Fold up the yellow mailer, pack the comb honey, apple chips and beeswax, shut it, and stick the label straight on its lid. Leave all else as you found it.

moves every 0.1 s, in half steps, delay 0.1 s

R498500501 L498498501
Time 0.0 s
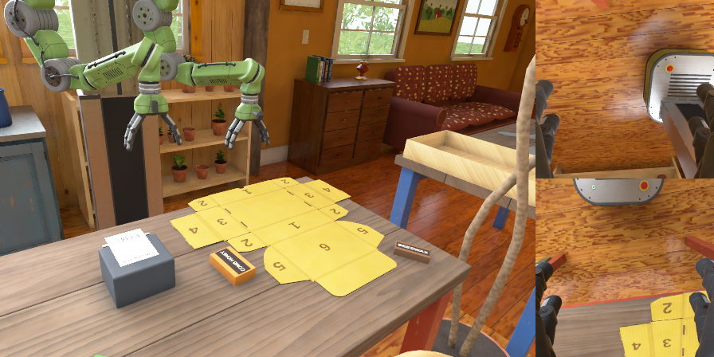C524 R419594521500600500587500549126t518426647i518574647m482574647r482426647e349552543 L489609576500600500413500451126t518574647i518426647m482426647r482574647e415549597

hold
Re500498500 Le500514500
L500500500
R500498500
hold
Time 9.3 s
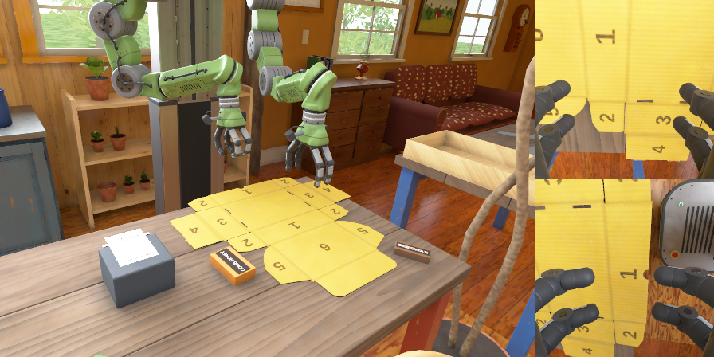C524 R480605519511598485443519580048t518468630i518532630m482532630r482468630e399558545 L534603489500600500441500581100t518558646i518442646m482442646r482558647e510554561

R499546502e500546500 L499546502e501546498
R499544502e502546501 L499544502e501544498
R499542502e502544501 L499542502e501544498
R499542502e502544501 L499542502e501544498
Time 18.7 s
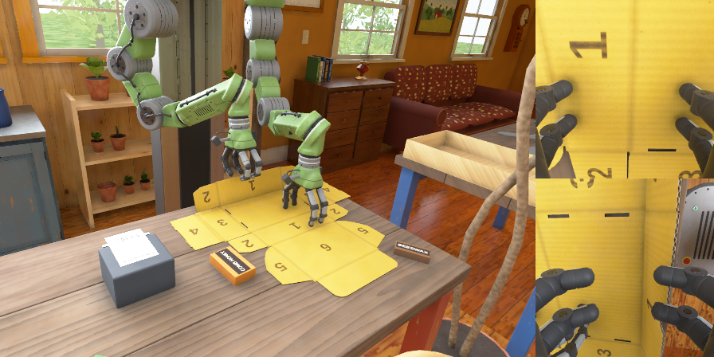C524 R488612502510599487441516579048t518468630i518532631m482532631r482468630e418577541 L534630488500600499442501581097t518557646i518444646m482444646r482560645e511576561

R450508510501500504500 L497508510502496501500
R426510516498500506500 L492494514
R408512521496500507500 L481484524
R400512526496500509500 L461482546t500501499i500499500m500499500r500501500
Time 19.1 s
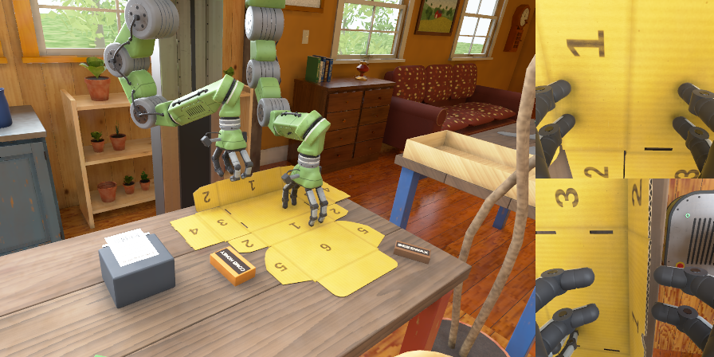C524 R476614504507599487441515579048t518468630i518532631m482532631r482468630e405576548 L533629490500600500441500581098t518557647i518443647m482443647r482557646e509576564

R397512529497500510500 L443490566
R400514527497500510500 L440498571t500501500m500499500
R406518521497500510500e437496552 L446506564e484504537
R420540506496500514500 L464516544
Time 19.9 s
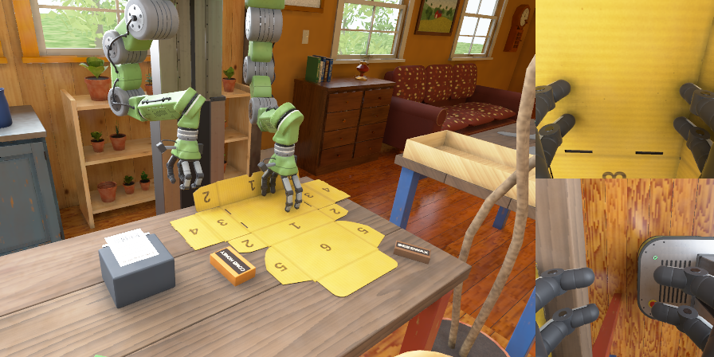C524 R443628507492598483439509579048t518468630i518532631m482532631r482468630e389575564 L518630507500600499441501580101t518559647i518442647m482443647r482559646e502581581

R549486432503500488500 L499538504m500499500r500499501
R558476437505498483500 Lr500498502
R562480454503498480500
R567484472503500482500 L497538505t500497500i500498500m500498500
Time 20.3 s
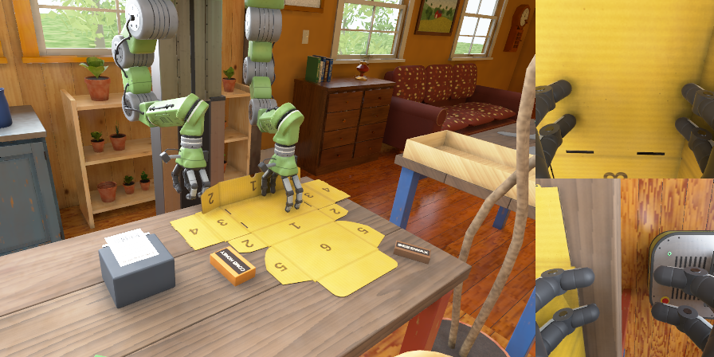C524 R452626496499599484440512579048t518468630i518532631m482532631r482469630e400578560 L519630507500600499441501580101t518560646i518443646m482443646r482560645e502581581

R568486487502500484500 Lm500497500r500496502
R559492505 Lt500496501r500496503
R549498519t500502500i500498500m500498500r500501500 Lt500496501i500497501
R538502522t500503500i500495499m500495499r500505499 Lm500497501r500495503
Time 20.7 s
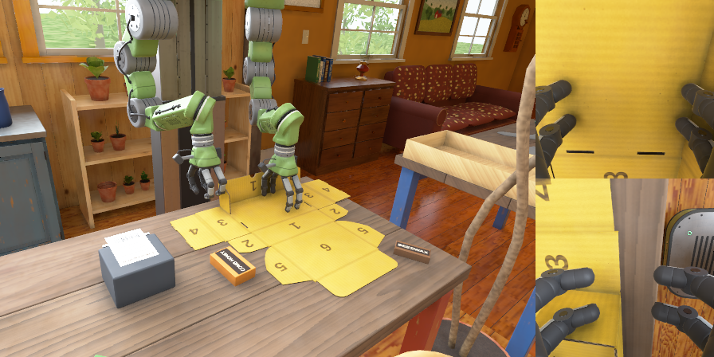C524 R465623494510598486441517579048t518468630i518532631m482532631r482469630e405581554 L519630507501600499441501580100t518560646i518443646m482443646r482560645e502582581

R528504520t500507498i500487496m500487496r500512496 Lt500496501i500497501m500496501
R521504514t500514494i500478490m500478490r500522490
R516504508t500514494i500479490m500479490r500521490 Li500496500m500496500
R512504501t500511496i500485493m500484492r500517492 Lr500495503
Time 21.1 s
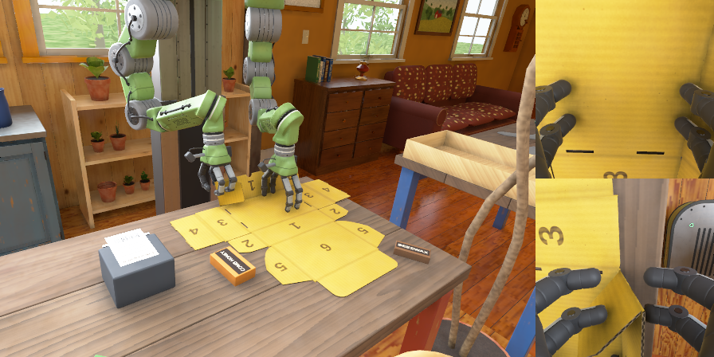C524 R471623499510598485441518579027t518476628i518519626m482520627r482480627e405581551 L518630507501600500441501581100t518558647i518443647m482443647r482559646e502581580

Rt500502501i500497501m500495499r500505500
R506502493t500504502i500499504m500495501r500505502
R508504492t500494506i500512510m500508508r500491509 Lt500497500r500494503
R509506490t500496505r500491508 Li500496500m500496500
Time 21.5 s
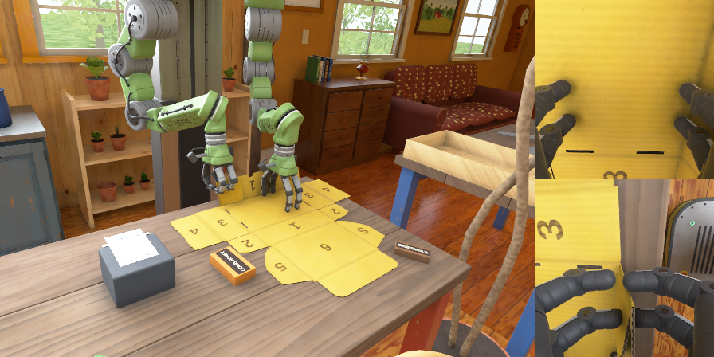C524 R473623499511598486441518579005t518486626i518507623m482511624r482490623e406581550 L518630507501600500441500581099t518558647i518442647m482442647r482559647e502581580

R507506489t500499503i500505505m500505505r500495505 Lt500498500r500494502
R507504489i500501501m500500502r500500502 Lm500495499
R507504489t500505500i500498500m500500501r500500501 Lt501500500
R507504489t500504499i500497499m500497498r500503498 Lt500501500
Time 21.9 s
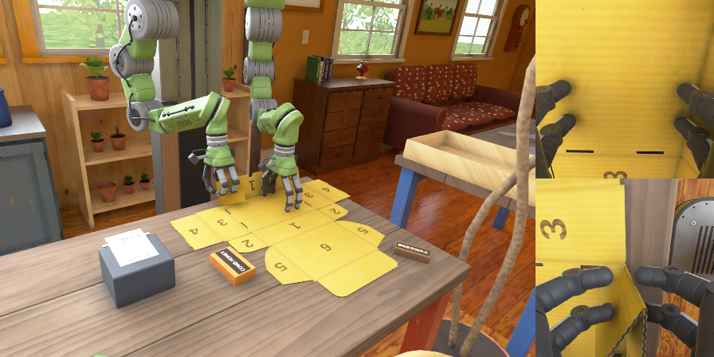C524 R474624498510598486441518579015t518484631i518515630m482518631r482483631e407582549 L518630507501600500441501581097t518556647i518442647m482442647r482559647e502581580

R507504489t500508496i500489494m500488493r500512493 Lm500501500
Rt500512492i500482488m500479487r500520487 Lt500501500i500495500m500503500
Rt500514491i500480486m500476485r500523485 Lt500502500r500492503
Rt500507496i500489494m500484490r500513492 L497540505
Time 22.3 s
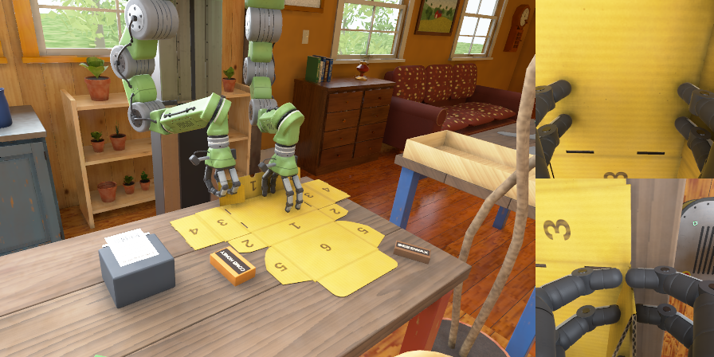C524 R475625497510598486441517579000t518493627i518506625m482511628r482492626e408582549 L519630507500600500441500581097t519556647i518443646m482440646r482560646e502581580

Rt500494504i500507505m500501503r500495505 Lt500502500i500494500
R503500495502504501500t500490505i500510505m500504504r500491506
R498498491506524500500m500505504r500489506 Lt500502500r500491503
R493500488511546499500t500496502i500505502 Lt500501500
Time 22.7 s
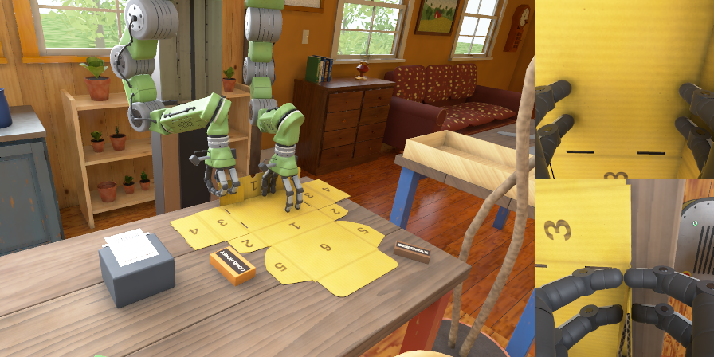C524 R475624496510598486442517580005t518489629i518510629m482513630r482489630e408582548 L519630507500600500441500581099t519558647i518443646m482441646r482560646e502581580

R487502486515562500500t500496500i500505501m500505500r500492501 Li500493500r500490503
R480504489516572502500t500499500i500502501m500502499r500496500
R481504493514570502500t500495500i500505500m500504498r500496498
R484504500512564503500t500498500i500502500m500501498r500502498
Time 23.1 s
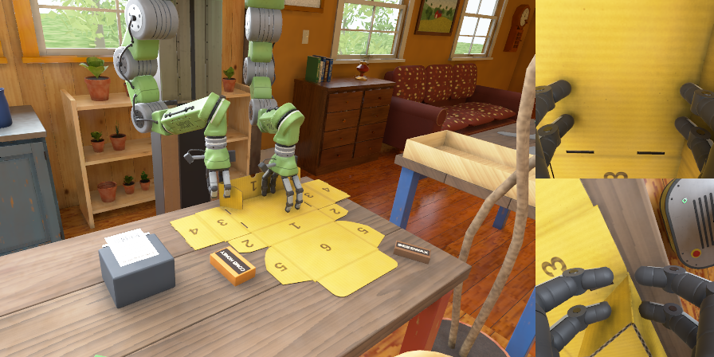C524 R471624495506599492482509598018t518483631i518517631m482521633r482479633e411582547 L518630507500600500441500581100t519559647i518443646m482441646r482560646e502581580

R480504507509550504500t500494500i500506500m500504498r500499498 Lr500489503
R475504510505534503500t500497500i500503500m500501498r500500499 L497536505
R460504496506526502500t500495500i500506500m500503499r500496500 L499524504i500492501
R449502474506524502500t500498500i500502500m500501500r500498500 L499508502t500499500
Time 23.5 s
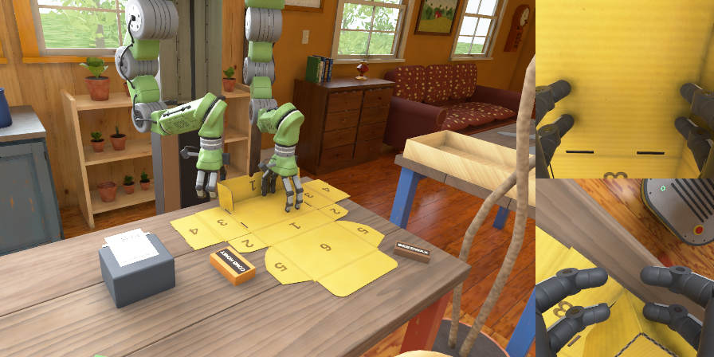C524 R466624497502600497520503598027t518478631i518521631m482524630r482478631e410583548 L518630507500600500441500581100t519559647i518442646m482441646r482559646e502581580

R454500449503526503500t500495500i500505500m500503501r500495500 L503496497i500493500r500490502
R467498429503528503500t500498500i500502500m500501501r500498500 L511486488500492500500i500498499
R502498420506528502500t500496500i500504500m500503500r500496500 L529480485498458499500i500504500r500497500
R538498419507528498500t500499500i500502500m500501500r500499500 L545482485498420499500i500506500r500506499
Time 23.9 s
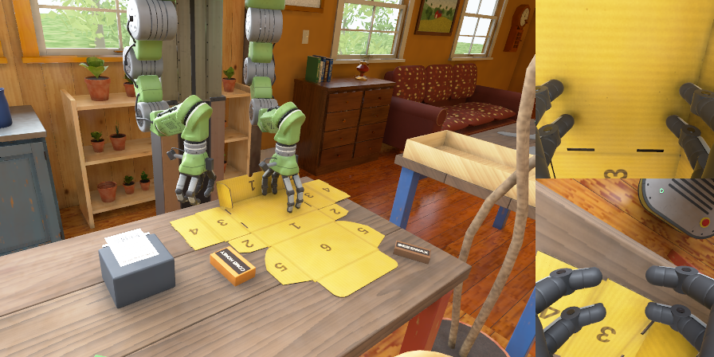C524 R456625487501600500539499592036t518474631i518526631m482526631r482474631e414582548 L519628506500600501439499579106t519558647i518436647m482441646r482550649e503580579

R558500422508530494500t500497500i500503500m500503500r500497500 L559492480501400498500r500508498
R562504427508530492500t500499500m500502500 L565498474501396498500r500507498
R569512433508532492500t500497500i500503500m500503500r500497500e526502457 L568498470498394499500e529484462
R573518441508536492500t500499500i500501500 L565498472498394499500e531486463
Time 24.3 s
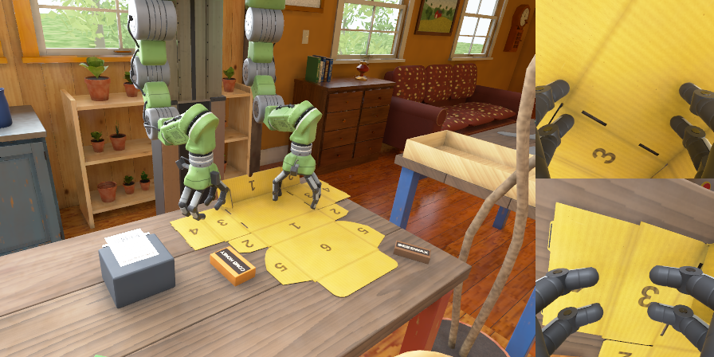C524 R469625467506600507561491579042t518471631i518529631m482529631r482471631e428582526 L533626500500600501401499512101t519558647i518441647m482441646r482557647e509575571

R577520442511536490500t500497500i500503500m500503500r500497500 L560502476501404498500
R575518443509534490500m500502500 L551508478501418498500
R561516450504522493500 L535514484499446498500
R543512455 L516522494499472498500
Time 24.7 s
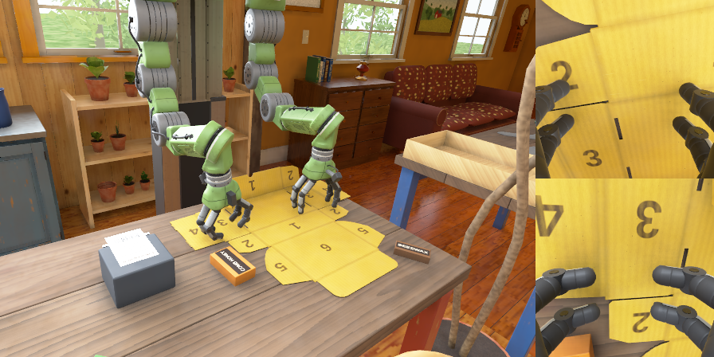C524 R485630454514598512578481559047t518468631i518532631m482531631r482468631e437580510 L546627494499600501415500447101t519558647i518441647m482441646r482558647e514571564

R527506468 L504524501498488499500
R518502480 L499522502
R514502487 L498528506i500501500
R514500487 L498532506m500501501
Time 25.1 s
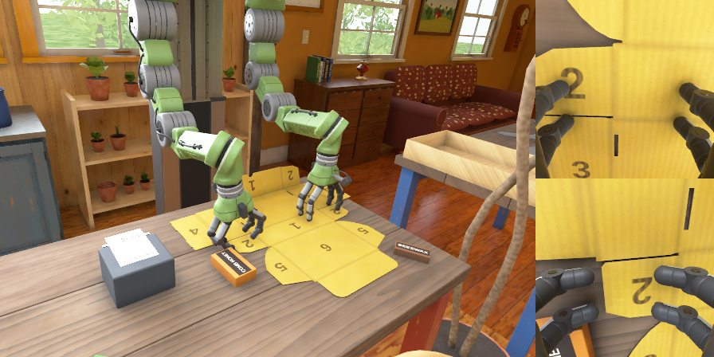C524 R490631448515598512579481558048t518468631i518532631m482532631r482468631e440578506 L547630494500600500420500440101t519558647i518441646m482441646r482558646e515572564

L498534506r500500501
R505502495 Li500502501
hold
Lm500502502
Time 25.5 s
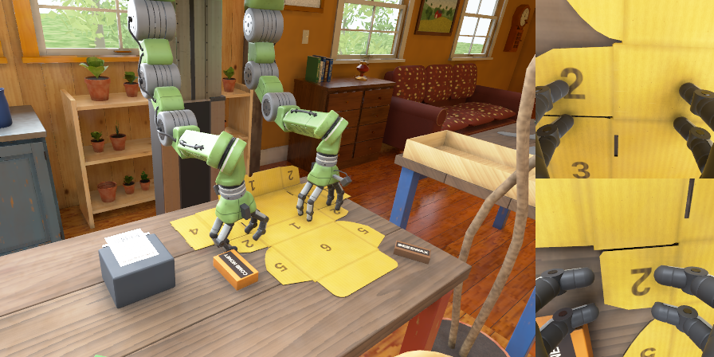C524 R492631446516598512579481559048t518468631i518532631m482532631r482468631e442577504 L547630494500600500420500440101t519558647i518441646m482441646r482558646e515571563

Li500503501r500500502
Lt500501500
hold
Lm500502501
hold
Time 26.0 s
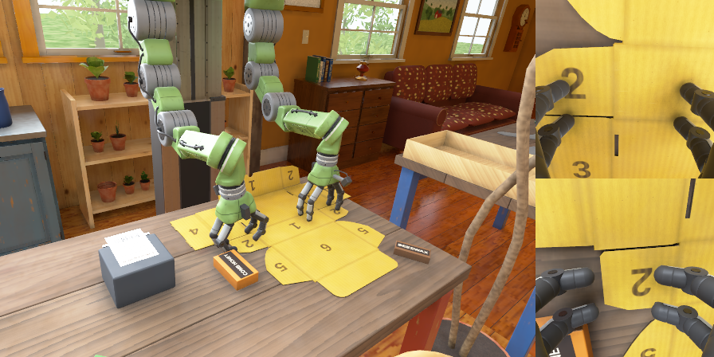C524 R492631446516598511579481559048t518468631i518532631m482532631r482468631e442577504 L547630494500600500420500440101t519559647i518441646m482442646r482559646e515571563

Li500503501m500502501
Lt500499500r500499502
hold
R504504501500506500500 L497534505
R505510503500514500500 L495534503
R505514505494516498500
R503514503486510492500 L493534502
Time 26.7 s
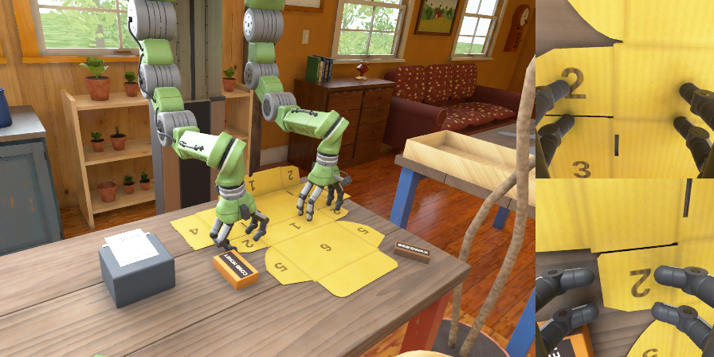C524 R492631447516598511582481555048t518468631i518532631m482532631r482468631e441578505 L547630494500600500420500440101t519558647i518441646m482441646r482558647e515571563

R504512501484510490500 Li500504501m500503502
R509508498491518494500
R513508499499530498500 Lm500504502r500500501
R515508498502544501500 Li500505501
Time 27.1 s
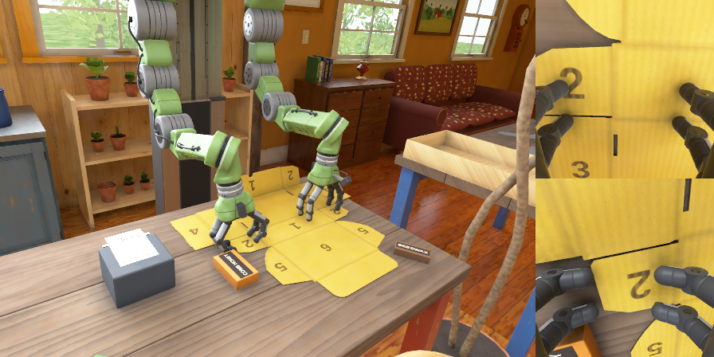C524 R493632447522598498587481545050t518466630i518532631m482532631r482468631e438582511 L547629493500600500420499440101t519558647i518441647m482440647r482557647e515571563

R515508498510540503500t500503502 Lm500506501
R515508500526520505500t500506501 Lr500502500
R512506501539504508500t500509501 Li500506501m500507501r500503500
R510504503547494510500t500511500
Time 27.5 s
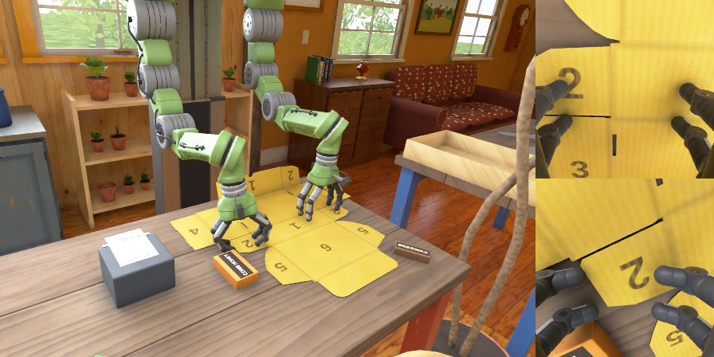C524 R494632445518598502595482525055t518461632i518532631m482532631r482468631e440580508 L547630493500600500420500440101t519558647i518441646m482439647r482556647e515571563

R511500505546486512500t500513498 Lm500508501r500503501
R512498509543478516500t501513497 Lr500503501
R513498514537472516500t501513496 Li500506501m500508501
R511500520519468513500t501513496 Lr500503501
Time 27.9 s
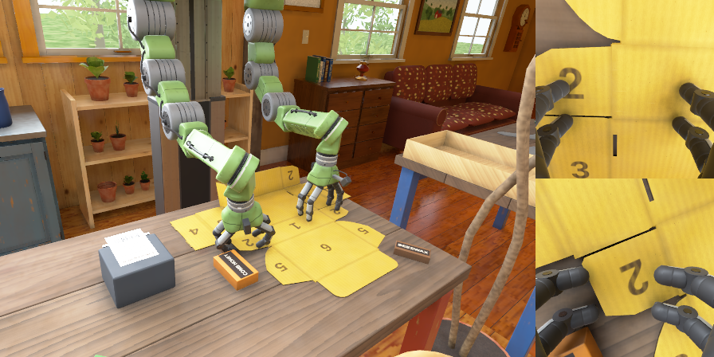C524 R494631447504593537594484531052t519464633i518532631m482532631r482469630e453560486 L547630493500600500420500440101t519558647i518441646m482440646r482557646e515571563

R508502523502462509500t500513496 Lm500509502
R504500524488450499500t500513496 Li500506502r500503501
R502496523479440486500t500512496
R499488520476438467500 Lm500510502r500504502
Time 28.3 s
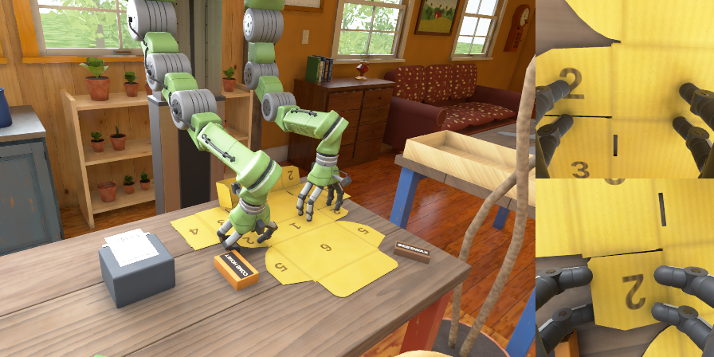C524 R493631449490593536582487556049t519467631i518532631m482532630r482468631e456560488 L547630493500600500420500440100t519558647i518441646m482440646r482557646e515571563

R493482517477440455500 Li500506502
R497488512485460469500t499507499r500502500
R502498507495486488500t499503501r500504499
Rt499501502 Li500505501m500509501r500504500
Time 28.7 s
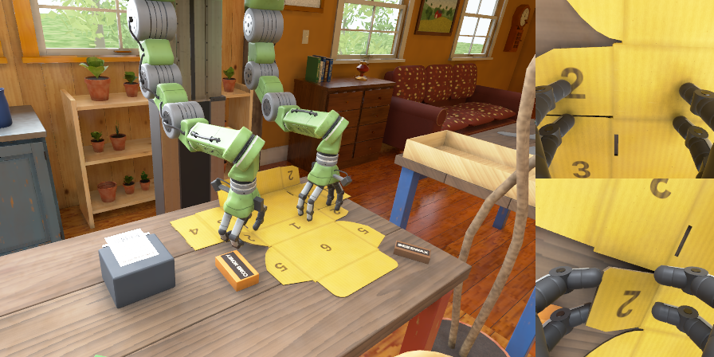C524 R492628452503598517549483586040t519476628i518532631m482532631r482467632e446571503 L547629494500600499420500440099t519558647i518443647m482442647r482558647e515571563

Rt499498502r500501499 Lr500503500
Rt500497502
Rt500495501
R501502496t501494500 Li500503501r500502500
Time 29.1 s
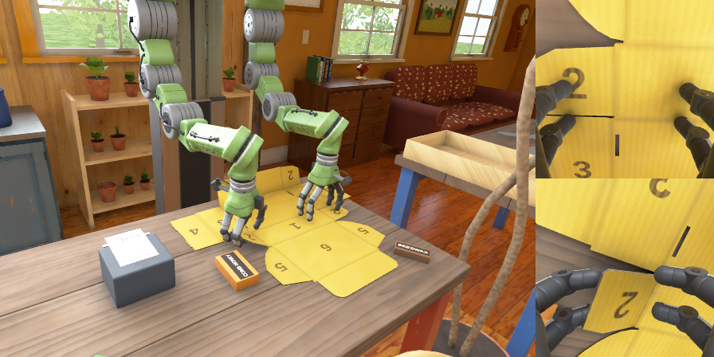C524 R493628452504598517549483586042t518474631i518532631m482532631r482468631e446571503 L548629494500600500420500440098t519558647i518443647m482442647r482559647e515571563

R499502496
Li500503501
Rt500499500 Li500503501
hold
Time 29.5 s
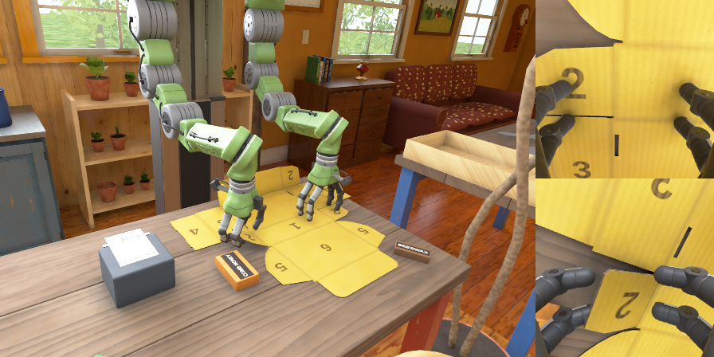C524 R492628452504598517549483586048t519468631i518532631m482532631r482468631e445571503 L547630494500600500420500440099t519558647i518443647m482442646r482559646e515571563

Li500503501
R508496502501504498500 Lr500502501
R520482509498512491500 Li500502501
R531472516497520489500
R538470520500524494500r500501499
